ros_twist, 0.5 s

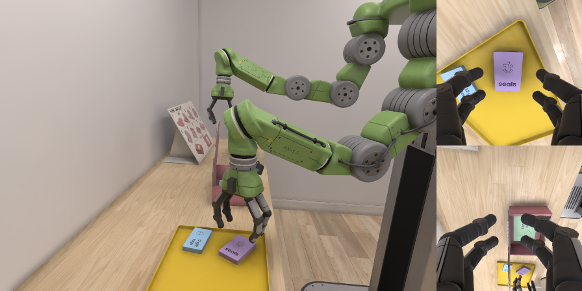R 609 -180 236, 5 15 -99, -100 -7 -6, 33, tips 18 -25 147, 18 24 146, -18 25 147, -18 -25 147. L 504 325 73, 0 0 -100, -85 53 0, 73, tips 18 45 147, 18 -44 147, -18 -44 147, -18 44 147. Base. Camera 497 867 418, 11 -96 -26, -99 -12 1

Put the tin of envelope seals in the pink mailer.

right_twist: {linear: {x: 0.000, y: 0.000, z: 0.000}, angular: {x: 0.00, y: 0.00, z: 0.00}}
right_gripper: {position: 0.033}
right_thumb: {thumb_x: 0.000, thumb_y: 0.000, thumb_z: 0.000}
right_index: {index_x: 0.000, index_y: 0.000, index_z: 0.000}
right_middle: {middle_x: 0.000, middle_y: 0.000, middle_z: 0.000}
right_ring: {ring_x: 0.000, ring_y: 0.000, ring_z: 0.000}
left_twist: {linear: {x: 0.003, y: -0.001, z: -0.093}, angular: {x: 0.00, y: 0.00, z: -0.02}}
left_gripper: {position: 0.073}
left_thumb: {thumb_x: 0.000, thumb_y: 0.000, thumb_z: 0.000}
left_index: {index_x: 0.000, index_y: 0.000, index_z: 0.000}
left_middle: {middle_x: 0.000, middle_y: 0.000, middle_z: 0.000}
left_ring: {ring_x: 0.000, ring_y: 0.000, ring_z: 0.000}
cmd_vel: {linear: {x: 0.000, y: 0.000}, angular: {z: 0.000}}
